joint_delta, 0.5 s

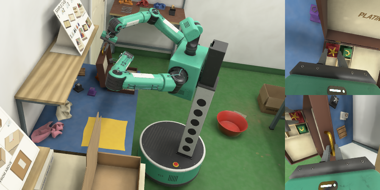R joints 116 5 -98 76 -81 78 -37, 653 97 1031, 33 11 -94, 89 29 35, 16. L joints 106 45 -105 128 77 -84 101, 507 188 864, 33 10 -94, 31 -95 0, 33. Torso joints 483. Base. Camera -142 1690 2007, 22 -76 -61, -92 -36 13

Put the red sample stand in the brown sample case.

L493499497497493502504467 B500500500
